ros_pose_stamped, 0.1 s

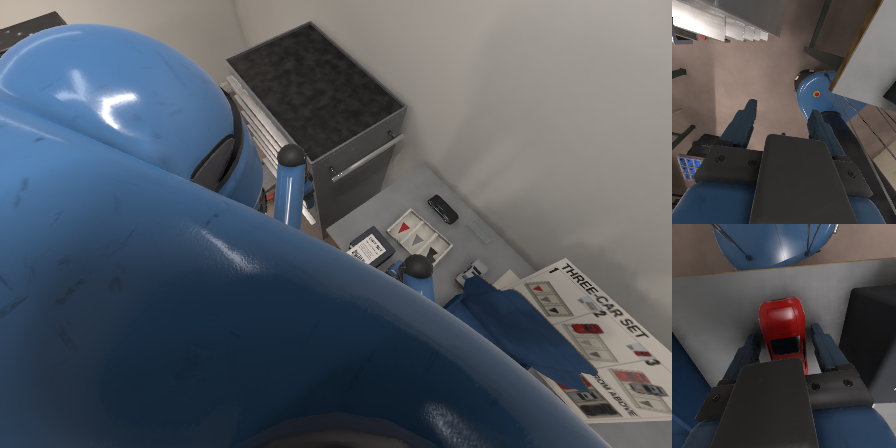R 314 -43 16, -1 0 -100, 14 99 0, 74. L 320 390 118, 0 0 -100, -14 -99 0, 74. Base. Camera 75 36 887, 29 24 -93, 63 -77 0
right_pose: {position: {x: 0.3142, y: -0.0431, z: 0.0162}, orientation: {x: -0.069, y: -0.998, z: -0.001, w: 0.005}}
right_gripper: {position: 0.0742}
left_pose: {position: {x: 0.3201, y: 0.3898, z: 0.1177}, orientation: {x: -0.997, y: 0.072, z: -0.001, w: 0.000}}
left_gripper: {position: 0.0740}
base: {forward: 0.0000, left: 0.0000, turn_left: 0.000}

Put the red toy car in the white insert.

right_pose: {position: {x: 0.3167, y: -0.0430, z: 0.0197}, orientation: {x: -0.071, y: -0.997, z: -0.002, w: 0.004}}
left_pose: {position: {x: 0.3201, y: 0.3896, z: 0.1178}, orientation: {x: -0.997, y: 0.072, z: -0.001, w: 0.000}}
base: {forward: 0.0002, left: 0.0001, turn_left: 0.000}
